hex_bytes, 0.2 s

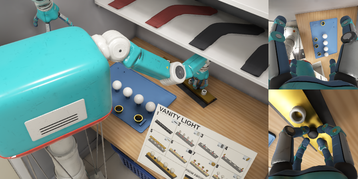R 374 1102 1054, 1 100 -2, 76 -2 -66, 27, tips 0 -20 123, 20 0 123, 0 21 123, -20 0 123. L -311 647 942, 0 93 37, 4 -37 93, 126, tips 0 73 123, 73 0 123, 0 -73 123, -73 0 123. Base. Camera 1157, 1 73 68, 100 -2 0

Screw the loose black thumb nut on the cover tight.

7FC80080180180332CC358007EE8008008008008008008007F3800800800800800800800800000800800800800800800800800800800800800800800800
